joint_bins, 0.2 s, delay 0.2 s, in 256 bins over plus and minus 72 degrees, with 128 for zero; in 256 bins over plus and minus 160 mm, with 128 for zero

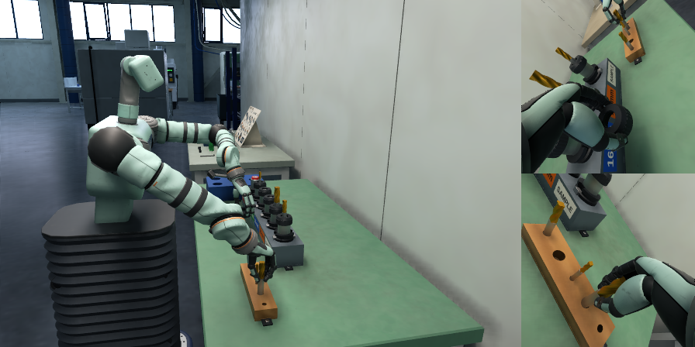R joints 87 112 -115 107 135 -21 -35, 410 -492 76, 0 0 -100, 94 34 0, 7, tips 13 30 104, 21 52 105, 5 48 105. L joints 89 31 -79 107 74 -64 61, 425 -99 107, 1 -1 -100, -50 87 -1, 44, tips 13 -15 105, 20 -72 106, 5 -71 105. Torso joints 222. Camera 239 -1313 576, 19 95 -26, 98 -20 1

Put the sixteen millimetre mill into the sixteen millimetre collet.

130 132 142 135 117 113 154 0 128 128 128 128 128 128 128 128 128 130 139 130 134 133 125 134 93 128 128 128 128 128 128 128 128 128 128
